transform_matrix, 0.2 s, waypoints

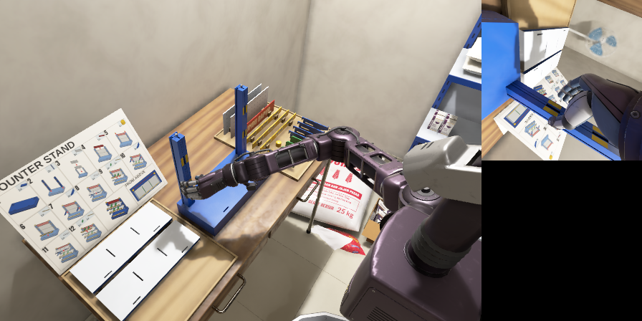R 608 -19 162, 92 3 -38, -6 99 -9, 40, tips 12 13 105, 18 66 105, 4 66 105, -11 65 102, -24 67 92. Base. Camera 137 368 873, 42 -55 -72, -79 -61 0
matrix: -0.377 -0.065 0.924 0.608 -0.105 0.994 0.027 -0.019 -0.920 -0.087 -0.382 0.162; gripper: 0.040; thumb: 0.012 0.013 0.105; index: 0.018 0.066 0.105; middle: 0.004 0.066 0.105; ring: -0.011 0.065 0.102; little: -0.024 0.067 0.092
base: 0.000 0.000 0.000

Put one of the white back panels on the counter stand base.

matrix: -0.419 0.006 0.908 0.584 -0.026 0.999 -0.018 -0.028 -0.908 -0.031 -0.419 0.168; little: -0.024 0.068 0.092
